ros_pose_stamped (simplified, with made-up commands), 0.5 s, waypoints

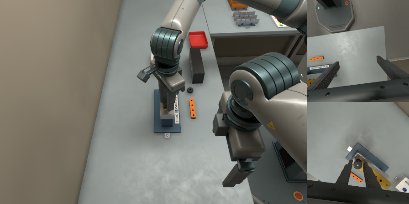R 635 36 143, 0 0 -100, 50 -87 0, 36. L 504 274 247, 0 0 -100, 0 100 0, 128. Base. Camera 647 477 729, 5 -61 -79, -100 -1 -5
right_pose: {position: {x: 0.6347, y: 0.0359, z: 0.1427}, orientation: {x: 0.966, y: 0.259, z: -0.002, w: 0.002}}
right_gripper: {position: 0.0359}
left_pose: {position: {x: 0.5040, y: 0.2739, z: 0.2466}, orientation: {x: 0.000, y: -1.000, z: 0.000, w: 0.001}}
left_gripper: {position: 0.1280}
base: {forward: 0.0000, left: 0.0000, turn_left: 0.000}

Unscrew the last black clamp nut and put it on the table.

right_pose: {position: {x: 0.6348, y: 0.0367, z: 0.1427}, orientation: {x: 0.915, y: -0.403, z: -0.002, w: 0.000}}
left_pose: {position: {x: 0.5039, y: 0.2736, z: 0.2466}, orientation: {x: 0.000, y: -1.000, z: 0.000, w: 0.001}}
base: {forward: -0.0001, left: 0.0000, turn_left: 0.000}
